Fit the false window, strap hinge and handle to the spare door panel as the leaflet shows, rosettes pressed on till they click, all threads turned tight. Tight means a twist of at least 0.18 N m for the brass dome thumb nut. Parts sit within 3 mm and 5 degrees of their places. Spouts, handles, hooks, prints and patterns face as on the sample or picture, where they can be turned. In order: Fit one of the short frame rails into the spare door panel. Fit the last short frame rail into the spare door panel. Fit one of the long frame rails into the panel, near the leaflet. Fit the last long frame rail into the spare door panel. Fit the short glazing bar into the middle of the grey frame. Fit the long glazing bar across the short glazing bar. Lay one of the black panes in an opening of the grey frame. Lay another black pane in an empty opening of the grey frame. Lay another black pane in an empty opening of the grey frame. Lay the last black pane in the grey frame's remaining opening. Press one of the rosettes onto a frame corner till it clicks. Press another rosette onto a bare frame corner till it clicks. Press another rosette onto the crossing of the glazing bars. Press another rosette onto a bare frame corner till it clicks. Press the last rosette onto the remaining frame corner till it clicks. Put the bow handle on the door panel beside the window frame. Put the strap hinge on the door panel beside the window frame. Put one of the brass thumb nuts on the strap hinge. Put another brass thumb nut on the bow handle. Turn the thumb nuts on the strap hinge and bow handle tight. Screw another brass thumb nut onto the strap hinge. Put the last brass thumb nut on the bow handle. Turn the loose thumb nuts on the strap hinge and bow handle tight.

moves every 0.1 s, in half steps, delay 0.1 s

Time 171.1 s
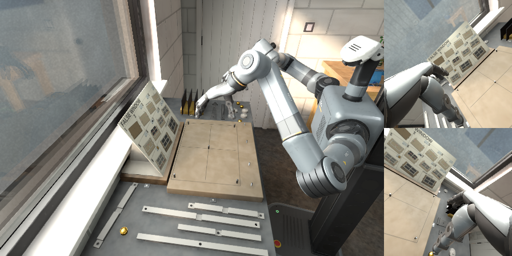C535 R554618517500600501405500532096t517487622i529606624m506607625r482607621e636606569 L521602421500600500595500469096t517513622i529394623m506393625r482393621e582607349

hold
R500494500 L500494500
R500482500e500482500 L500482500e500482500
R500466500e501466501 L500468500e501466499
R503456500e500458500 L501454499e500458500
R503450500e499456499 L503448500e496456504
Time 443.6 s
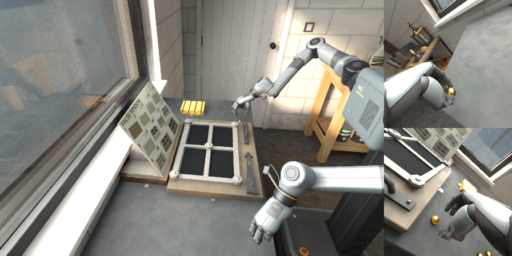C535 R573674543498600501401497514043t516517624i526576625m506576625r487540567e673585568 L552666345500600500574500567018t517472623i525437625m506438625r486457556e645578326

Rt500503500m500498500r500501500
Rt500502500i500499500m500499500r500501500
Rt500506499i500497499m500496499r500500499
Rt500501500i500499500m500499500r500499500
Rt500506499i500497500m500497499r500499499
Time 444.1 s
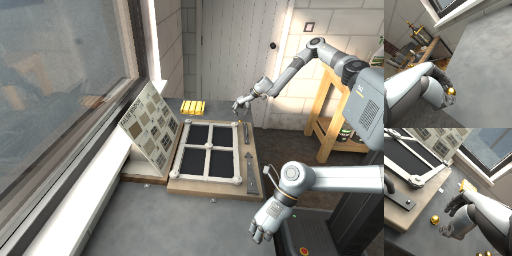C535 R573674543498600501401497514030t517525623i526571624m506571624r487540566e673585568 L552666346500600500574500567018t517472623i525437625m506438625r486457556e645578326

Rt500498501i500500501m500501501r500500501
Rt500498500
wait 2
R497508492
R495514482
R495516479
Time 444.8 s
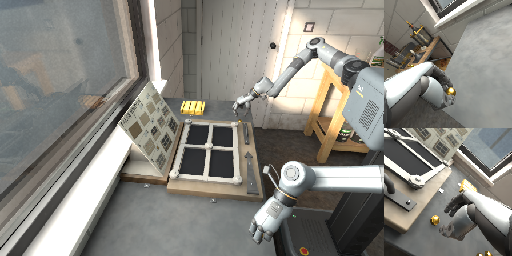C535 R572675541498600501401497514033t517522623i526572625m506572625r487540567e671586568 L552666346500600500574500567018t517472623i525437625m506438625r486457556e645578326

R495518482499500499500
R497524489
R500530497
R501526501
R500516500
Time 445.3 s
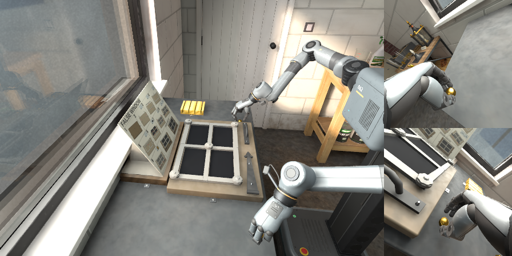C535 R572682538498600501401498514033t517522623i526572625m506572625r487540567e668590568 L552666345500600500574500567018t517472623i525437625m506438625r486457556e645578326

hold
hold
hold
Rt500502500i500496499m500496499
R501500501t500505500i499494499m500494499
Ri499494500m500494500
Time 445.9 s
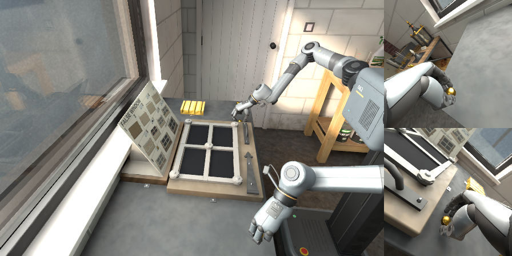C535 R571683538498600501401498514031t517523623i526570625m506570625r487540567e668591568 L552666345500600500574500567018t517472623i525437625m506438625r486457556e645578326

Rt500504500m500495500
Rt500503500i500496500m500496500
Rt500503500i500495500m500495500
Rt500499500i499495500m500499500
Rt500502500i500499500
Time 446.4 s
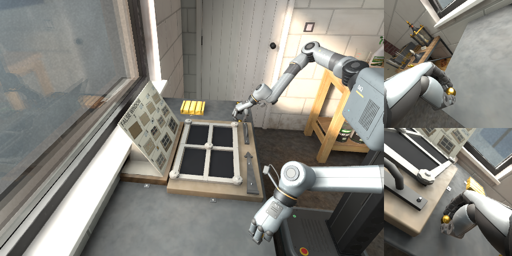C535 R572683538498600501401498514020t517527624i525563625m506563625r487540567e668591568 L552666345500600500574500567018t517472623i525437625m506438625r486457556e645578326

Rt501508498i500498499m500498499r500500498
Rt501513497i500497498m500495498r500500497
Rt501509498i500497499m500496499
Rt501509498i500495499m500495498r500500497
Rr500500497
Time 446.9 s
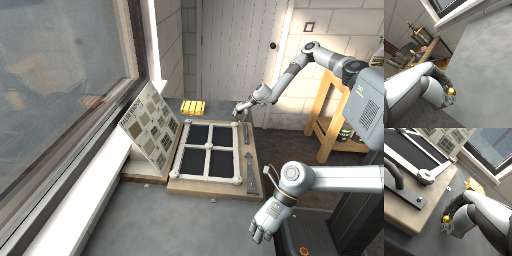C535 R572683538498600501401498514018t517528623i525563625m506563625r487540564e668591568 L552666345500600500574500567018t517472623i525437625m506438625r486457556e645578326

hold
Rr500500497
R500496500 L500498503
R500476500 L502490515
R500454497500498500500r500501497 L506484532
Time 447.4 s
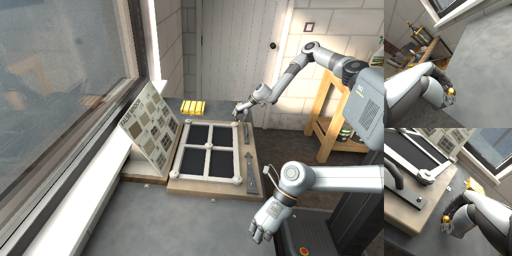C535 R572683538498600501401498514018t517528623i525563625m506563624r487541560e668589568 L552665346500600500574500567018t517472623i525437625m506438625r486457556e644578326

R501440484500490500500 L510482558
R500436467500482500500e508466497 L513486579
R497440449500474500500e500468494 L513490590499500501500
R498450436500466500500r500501499 L514494593
R498458431500464500500 L514498596
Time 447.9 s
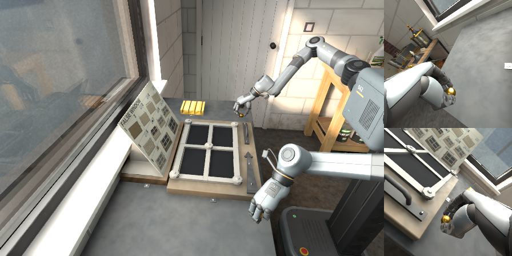C535 R571667529498600500400498497018t517528623i525563625m506563624r487542557e670582567 L555662365499600500574501567018t517472623i525437625m506438625r486457556e638578329

R498464431500464500500 L515502594
R498472431500464500500 L515506594t501489497i500508497m500504498e447500541
R498482431500464500500 L514508593500500500500t501488497i499509497e446500545
R498490431500462500500 L515510591t501487496e446506548
R498496431500462500500 L515514586500500500500t502489497i500508498m500503499e449508551
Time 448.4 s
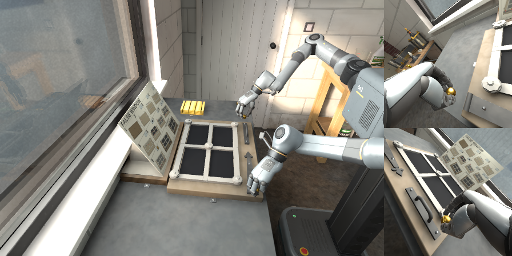C535 R570659510498600500407498463018t517528623i525563625m506563624r486542556e663579564 L559663391499600499574501567017t517472623i525437625m506439624r486457556e623579341

R498500431500464500500 L509518565t502488497i500509498
R499500429500464500500e456490477 L505520539t502487497m500504499
R498498431500464500500e456486474 L504522517t501489497m500503499
R498498431500464500500e455492473 L502520504t501491498i500508497m500502499
R499500429500464500500t501510497i500495498m500495498e453498471 L501512499
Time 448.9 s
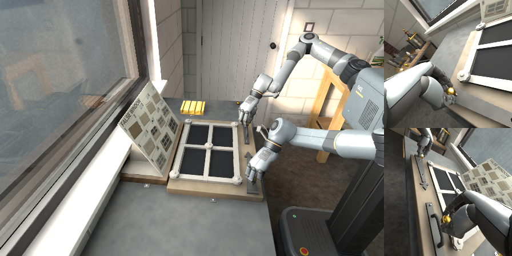C535 R570659491498600499426498433018t517528623i525563625m506563624r486542556e651576558 L561668404499600499574501568017t517472623i525437625m506439625r486457556e616581348

R496506432499464501500e453502469 Li500507498
R499520448499472501500 L500500500
R499530465500482500500t501511498i500494499m500494498
R499538483500490500500t501509499i500495499m500495499
R500538497
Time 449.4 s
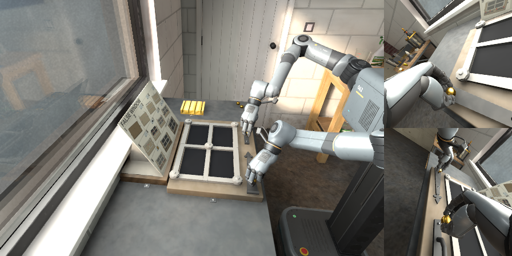C535 R569664476499600499446498416018t517528623i525563625m506563624r486542556e641580551 L561669404499600499574501567018t517472623i525437625m506439624r486457556e616582348

R501524501t501509498
hold
hold
hold
L499504499499500501500
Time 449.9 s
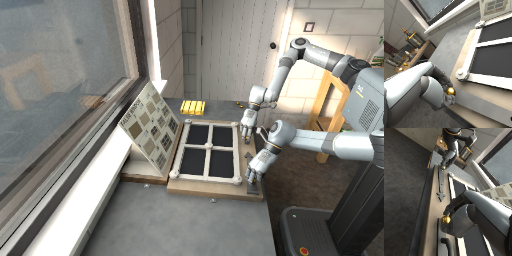C535 R569668476498600499446498416018t517528624i525563625m506563625r486542556e640581551 L561669404499600499574501567018t517472623i525437625m506439624r486457556e616582348

L496508499
L497508500
L500508500
L500508500
L501508499
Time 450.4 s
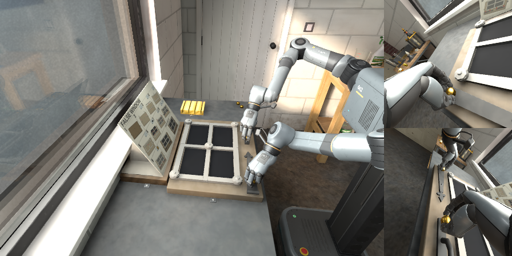C535 R569668476498600499446498416018t517528624i525563625m506563625r486542556e641581551 L560672404499600499574502567018t517472623i525437625m506439624r486457556e615583348

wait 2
Lt502488497i500508497
R501500499 Lt502487496m500503499
L500502500t503478493i499513496m500507498r500500501e500516497
Lt504468487i499518493m500512495e504538487
Lt504468487i499519493m500512495e510556477
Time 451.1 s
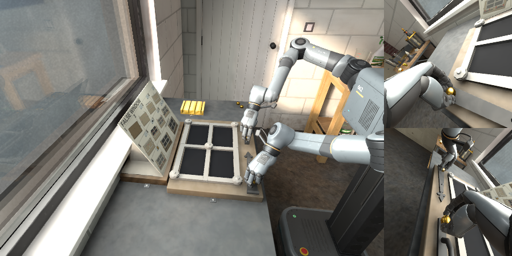C535 R569668476498600499446498416018t517528624i525563625m506563625r486542556e641581551 L560672404499600498574502567016t517471623i525438625m506440624r486457557e616587347

Lt505468487i498520493m500513495e512560478
Re500502500 Lt505468487e513564482
Le515564484
Le516568488
Le517570493
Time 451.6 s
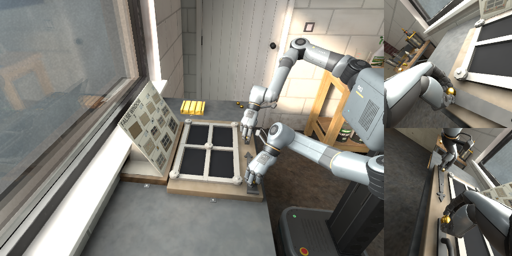C535 R569668476498600499446498416018t517528624i525563625m506563625r486542556e641581551 L560672404499600499574502567015t516471623i525438625m506441624r486457557e620604342

Le518572498
L501502499e521568497
Le523574504
Le523574510
Le524572516
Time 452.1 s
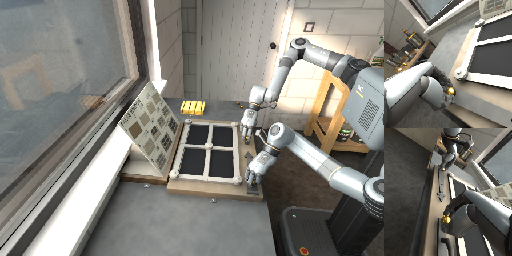C535 R569669476498600499446498416018t517528624i525563625m506563625r486542556e641581551 L560672404499600499574502567015t516471623i525438625m506441624r486457557e625624343

L500502497e527574521
Le528574528
Le529572534
Le529570539
L500502497500498500500e531566544
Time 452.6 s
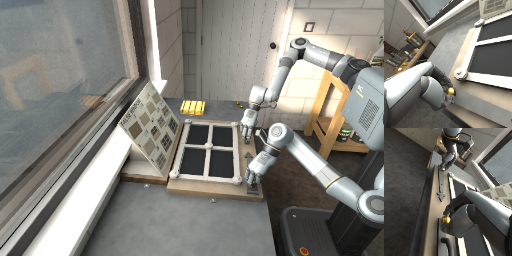C535 R569669476498600499446498416018t517528624i525563625m506563625r486542556e641581551 L560672404499600499574502567015t516472623i525439625m506441624r486457557e633643350

Le531562549
L501504499499506499500t504477493i499513496m500507497e531550541
L501504496499522499500t501495499i500503499m500502499e526522504
L500504497500546500500t499500500i500499500m500499500
L500504497500576500500i500501500
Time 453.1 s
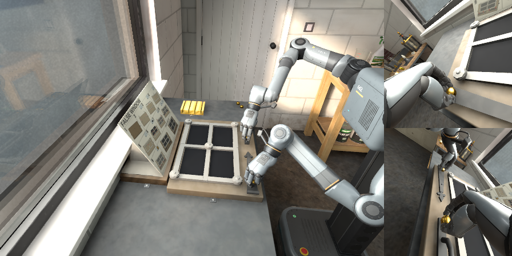C535 R569669476498600499446498416018t517528624i525563625m506563625r486542556e641581551 L560672404499600499585502553018t518473624i525437625m506441624r486457557e640652354

L501504499500598500500i500501500
L501500501500604500500e541450416
L501500501501606501500
L503500503501608501500t501496500i499507498m500501500r500503510
L504498504503608500500t501493499i499509498m500503499r500503508
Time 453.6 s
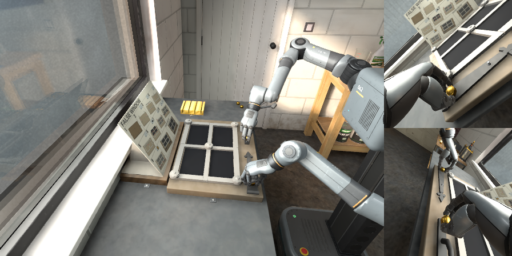C535 R569668476498600499446498416018t517528624i525563625m506563625r486542556e640581551 L560673404498600499592501461019t516472624i525434626m506440624r487458559e649639334

L503498503501608499500t502489498i499512497m500505498r500501504
L503498500501598499500t501491498r500500497e467456492
L504498498503572500500t501493498i499510497m500504498r500500497
L506496500503544500500t501496499i499509498m500502499r500500497
L506496500500520500500t501497499i499508498r500499498
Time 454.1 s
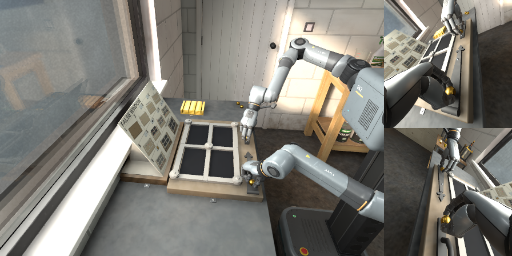C535 R569669476499600499446498416018t517528624i525563625m506563625r486542556e641581551 L560673404499600501541502409017t516471623i525435626m506440624r487460561e642629332

L506498500500506500500
hold
Lt501496499m500503499
R501500499 Lt501497499i500506498m500502499
R499506499 L504498501500498500500t500499500i500501500m500501500
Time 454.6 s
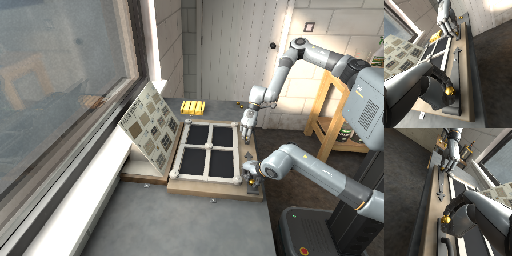C535 R569669476498600499446498416018t517528624i525563625m506563625r486542556e641581551 L560673404499600501539502408017t516471623i525434626m506439625r487459560e642629332

R499510499 L504498501500492500500t500501500i500499500m500499500
R501510499 L506496503500478500500t500502500i500498500m500498500
R503508500 L504498501500458500500t500503500i500498500m500498500
R501508501 L503500503500430500500t500503500i500498499m500498499
R501510501t501511497m500494497 L502500504500408500500t500505500i501494499m500494499r500500502
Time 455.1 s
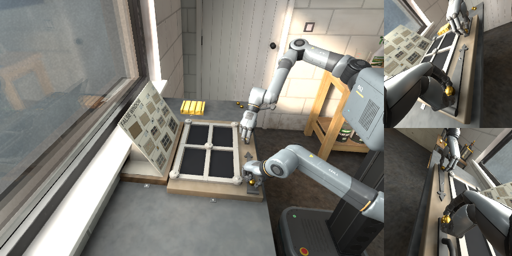C535 R568671476498600499446498416018t517528624i525563625m506563625r486542556e639583551 L560673404499600500567501426024t516474623i525432626m506435625r487459560e646630330

R501508501501502499500t501513497 L499500504501400501500t501502500i500497499r500501504e518556524
Ri500494498m500493497 L497498503501396501500i500499499m500496499r500501505
L499498504500394500500i500502499m500499500r500501504
L497498506499394501500r500500503
L496498504499392501500i500501500
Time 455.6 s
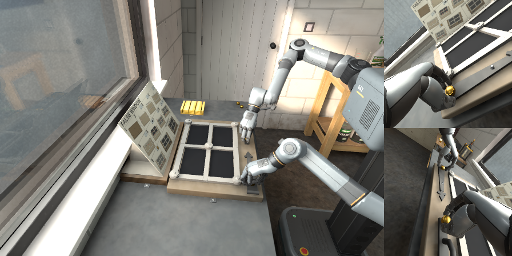C535 R568671476498600499445498416017t516528624i525562624m506562624r486542556e639583551 L560673404499600500599501514029t516476623i526430624m506430624r487460565e645646343

L497498503499400501500
R501508501 L499498504499426501500i500501500r500500501
L500498503499454501500
R501508501 L499498501499478499500
L499498501499494499500
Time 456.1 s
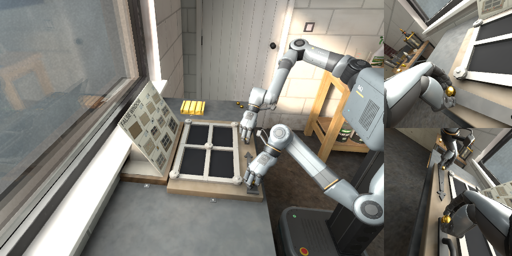C535 R568671476498600499445498416017t516528624i525562624m506562624r486542556e639583551 L560672404499600499574502568029t516476623i526431624m506430624r487460567e638653359

hold
hold
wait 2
L497502500
hold
L497500500
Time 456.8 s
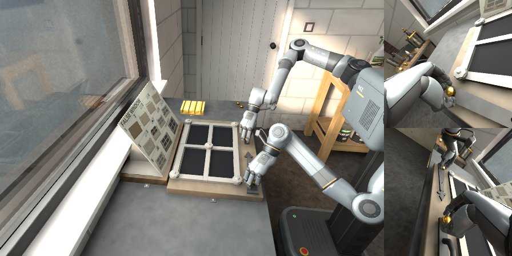C535 R568671476498600499445498416017t516528624i525562624m506562624r486542556e639583551 L560672404499600498574502568029t516476623i526431624m506430624r487460567e637653359

L497500500
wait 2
R500508503501512499500t503520493i499492497m500491496 Lt500496500i500504500m500505500
R500508503501530499500t503522493i499491497m500490496 L499500501500504500500
R501508501500548497500t503523492i499490497m500489495 L499500501500506500500t500496500i500504500
R503508500500564497500t503524492i499489497m500487495 L500500500500506500500t500501500i500504500m500505500
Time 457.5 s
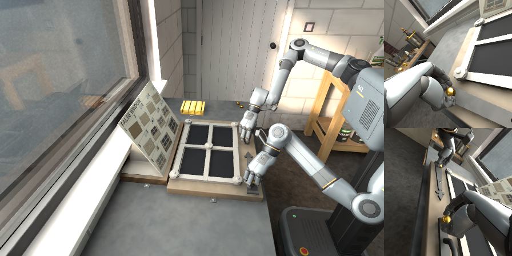C535 R568671476499600500433499426016t517530623i525562624m506563624r486542556e641585552 L560672404499600498575502566023t516474623i525434624m506435624r487460567e638653359

R500506500500574500500i499488497 L500500500500506500500t501499500i500499500m500501500
R499506501500586500500 L499500499500514500500t501489497i500504499m500504498r500500498e505492480
R499506499500600500500t503522492i499489496m500488495 L499502499500528500500t502476493i499510497m500509496r500500497
R499500499501604501500t503520494i499491497m500490496 L499502499500556500500t503471489i499513495m500512494
R500500500501606501500t503517495i500493498m500491497e450538447 L499500499500586500500t504470488i499514495m500512494r500500497
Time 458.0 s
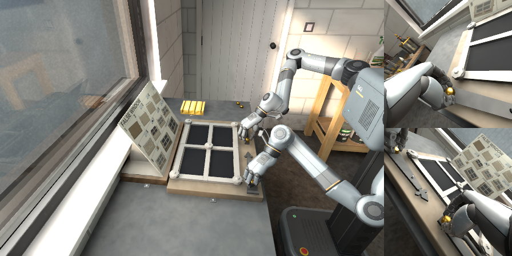C535 R568672476499600500400499496016t516529623i525562625m506563625r486542556e638599550 L560672405499600498586502551017t517471623i525436624m506438623r487460565e641650351

R500500500501606501500t503516496m500492497 L499500499501602501500r500500497
R500500500501604499500t502514496i500494498e448532429 L500498497501606501500m500511495r500500497
R500500500501582499500t502513496m500493497 L499498499500606500500r500500497
R503500500503554500500t502512497i500495498 L499498499500606500500t503472489r500500497
R503500500503530500500 L499498499501604501500t503473489m500510495
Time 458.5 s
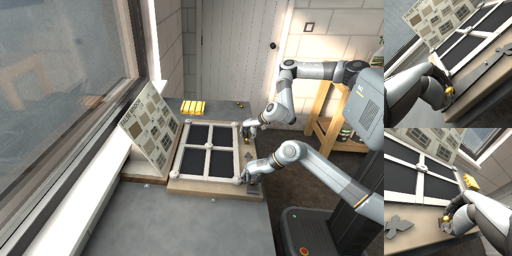C535 R568671476499600501432499574017t517529623i525563625m506563625r486542556e627607535 L560673404499600499591501459016t517470623i525436624m506439623r487460560e648635332

Rt502514496i500493498m500491496 L499498499503600500500t502475491i499513496m500510496r500499498
R503500500500502500500t502517495i499491498m500490496 L499498499503582500500
L499498499501556501500t502477491i499512496m500509496r500499498
Rm500490496 L499496501501530501500t502477492r500499499
L499496501500512500500t502478492r500499499
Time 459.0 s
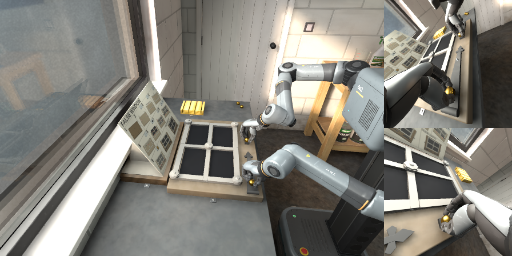C535 R568672476499600502439498579017t517529623i525563625m506563625r486542556e626608534 L560672404499600501540502409016t517470623i525436624m506439623r487459557e642627331

Rt501515495m500491496 Lm500508496r500499499
Ri500492498
Rt501513496i500493498m500492497 Lt501480493i499511496m500507497
R503500500500498500500t500506499i500497499m500496499 L500498500500498500500t501491498i500505499m500503499
R503500500499496499500t500500501i500501500m500501500 L499498501500496500500t500501500i500499500m500500501r500500501
R503500500499484499500t500499500 L499498501500484500500t500501500m500499500
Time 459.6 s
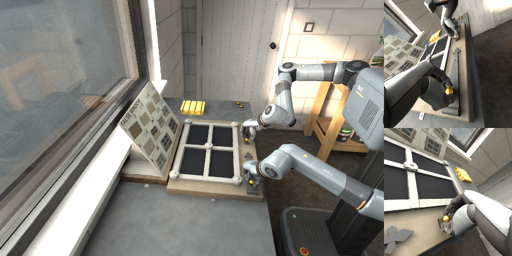C535 R568671476499600502438498579018t517529624i525563625m506563625r486542556e626608535 L560672404499600501539502408017t517471623i525435624m506438624r486457556e641627331

R501502501500468500500t500499500i500501500m500502500e511482523 L500498500500468500500t500501500i500498500m500498500
R501502501500444500500t500498500i500502500m500502500 L501500499500442500500t500501499i500498500m500497499
R501500501500418500500t500496500i500503500m500504500 L501500501500418500500t500502500i500497500m500497500e532528497
R501500501499402501500i501505500r500499504 L502500504500404500500m500498500
R501500501499396501500t500498500i500503500r500498506e556470564 L502498504499396501500t500502500m500498500
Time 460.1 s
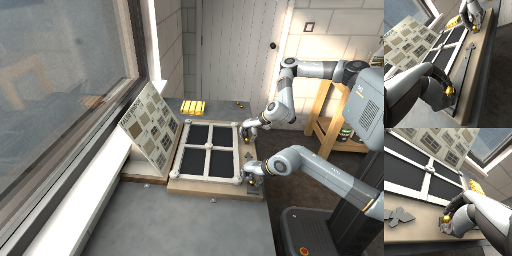C535 R568672476499600502407499538025t517525624i525567625m506567625r486542556e634602547 L560672404499600501579501439024t517474623i525432624m506435623r486457557e647632331

R501500501497394500500r500497507 L500500503499394501500t500501500m500498500r500502504
R501500501497394500500r500499506 L499502501499394501500m500498500r500502506
R501498501499408501500r500500504e524454519 L497502500499406501500m500498501r500502507
R499498501499426501500r500501503 L500500500499426501500r500501505
R497498500499436499500e489440485 L501500499499436499500r500500504
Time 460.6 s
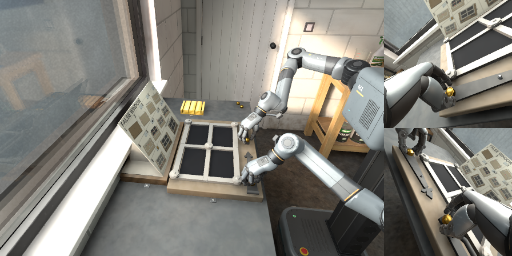C535 R569672476498600501415499448029t517524624i526569625m506569625r487540565e642591554 L560672405498600500596502528027t517475623i525431624m506432624r487460564e642647346

R500498500499444499500r500500501e479428470 L500500500499442499500
R497496503499454501500 L501502501499450499500
R497498503500464503500 L501502501499464499500
R501500499500480500500e489486485 L501500501499482499500
L500498500500494500500
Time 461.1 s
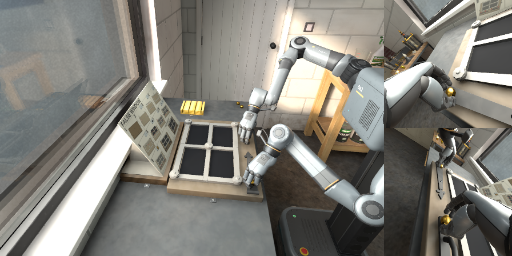C535 R568672476498600499445498416029t517524624i526569625m506569625r487540567e638578548 L560672404499600499574502567027t517475623i525431624m506431624r487460566e637651357

hold
hold
hold
hold
L501502501
hold
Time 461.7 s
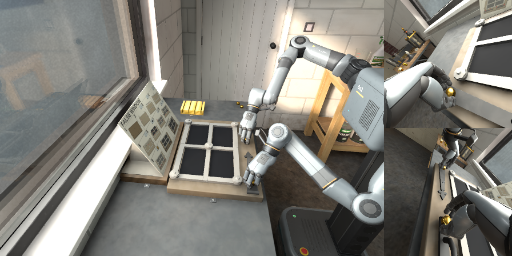C535 R568672476499600499446498416029t517524624i526569625m506569625r487540567e638578548 L560672404499600499574502568027t517475623i525431624m506431624r487460567e637651357

hold
Rt500502500i500497500m500499500 Lt500501500i500499500
Rt500506500i499493500m500494500 L500498500500502500500t500496500i500504500m500505500
R500500500500504500500 L500498500500504500500
R500500500500508500500t500506500m500494500 L501500499500506500500m500505500
R500498500501510501500t500508498i500495498m500498498r500500499 L501500499500510500500t500502500i500504500m500504500
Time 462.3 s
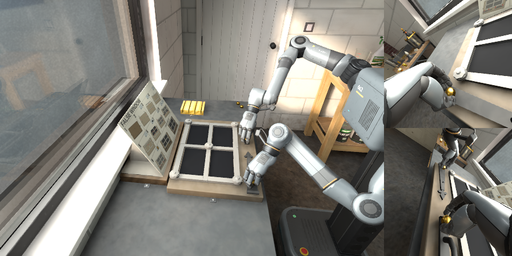C535 R568672476499600499444498417020t517527624i525564626m506564625r487540567e638577548 L560672405499600499575502566021t517473623i525435624m506435624r487460567e637651357

R500500500500518500500t501516495i499491497m500495497r500500497 L500500500500518500500t500496499i500501500m500502499
R501500499500528500500t502518493i499490496m500493496 L500500500500530500500t501483496i499507498m500507497r500500498e511486467
R501500499500544500500t502516495i499491497m500494498r500500497 L500500500500546500500t503471490i499512496m500512494r500500497
R500500497500560500500t503518494i499490497m500493497r500500497 L500500500500560500500t503469488i499514495m500513494
R499498499500570500500t504523492i499488496m500491496r500500497 L500498497500570500500t503469488i499515495m500515494r500500497
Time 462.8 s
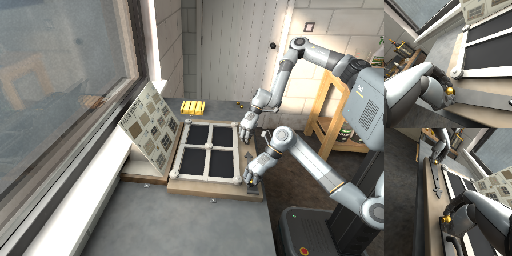C535 R569672476499600500423499436017t516530623i525563625m506563624r487540563e641586553 L560672405499600499591502541017t518470623i525437624m506438624r487460564e641647347

R499498499500584500500m500490496r500500497 L500500497501582501500r500500497
R499496499500598500500r500500497 L499500499501596501500e533444430
R499496499500604500500i499487495e455530463 L500500497500604500500t502472489i499513495m500513494r500500497
R499496499500604500500r500501497 L500500497500606500500t502475491i499512496m500512495
R500496500501602501500 L500500497501602499500t502477492i499511496m500511495r500499497
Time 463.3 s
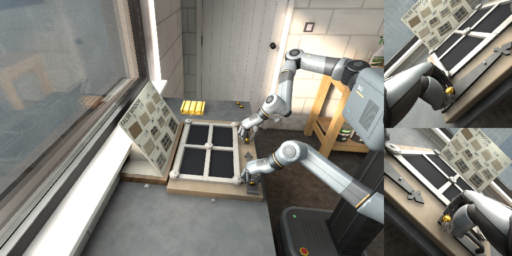C535 R568672476499600500402499518016t516530623i525563624m506563624r487540559e634598546 L560672404499600499590501456016t517470623i525437624m506438624r487460560e647632331

R500496500503600500500t503520493i499488496m500492496e446526428 L500500497501598499500t501479493i499510497m500510496
R500496500501578499500r500501499 L499500499501578501500t501480493r500499498
R500496500501552499500 L500500500501554501500t501481494i499510497m500509496r500499498
R501496501501528499500 L501498501503528500500
L500498500501510499500
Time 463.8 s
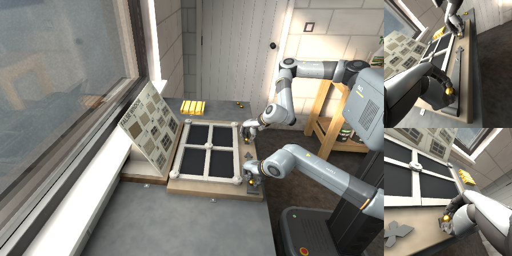C535 R568672476500600501438499578016t517530623i525563624m506563624r487542557e625603534 L560672404499600501540502408017t517470623i525436624m506438624r487458557e641624330

Rt503521493m500492497r500501500 L500500500
L501500501t501479493m500510496r500499500
Rt503518494i499489497m500493497 Lt501482494i499509497m500508496
R503496500500498500500t501508498i500495499m500497499 L501500501500498500500t500492498i500504499m500504499
R501496501500496500500t500499500i500501500m500501500r500499500 L501500501500494500500t500501500i500499500m500499500r500501500
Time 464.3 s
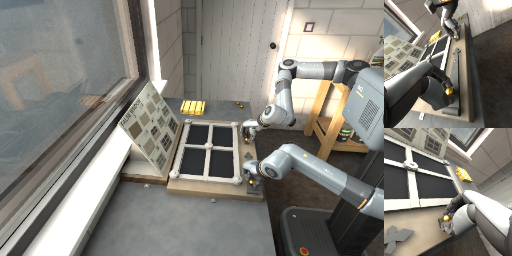C535 R568672476500600502439498579017t517530623i525564625m506563624r486543557e625603534 L560672404499600501538502408017t517471623i525437624m506438624r486457556e641624330

R501496501500482500500 L500498500500482500500t500501500
R503496500500466500500t499498500i500501500m500502500 L500500500500468500500t500501500i500498500m500498500
R503498500499442501500i500502500m500502500e525476541 L500500500500442500500t500502500i500498500m500498500e526514491
R500500500497420500500t500497500i500503500m500503500 L501500501500418500500t500503500i500496500m500497500
R503500500499404499500 L503500503499406501500t500502500
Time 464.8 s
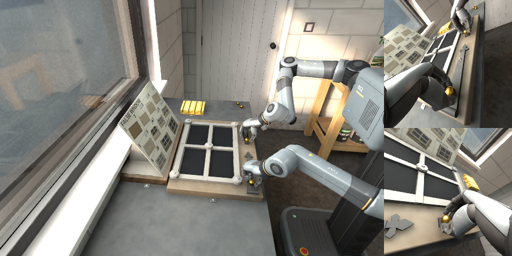C535 R568671476499600501416498553022t517527623i525566625m506566624r487542557e631599542 L560672404499600501568501427023t517474623i525434624m506435625r487458556e646627329

R504502501500398500500e553470561 L500500503499398501500m500498500r500500501
R501502501499396501500t500499500r500499503 L499500501501396501500m500498500r500501505
R501502501497394500500i500501500m500501500r500499505 L499498501501394501500m500498500r500500506
R500500503497408500500r500500506e525456520 L499500501499406501500r500500506
R499498501497428500500r500499506 L499500501497428500500r500501505
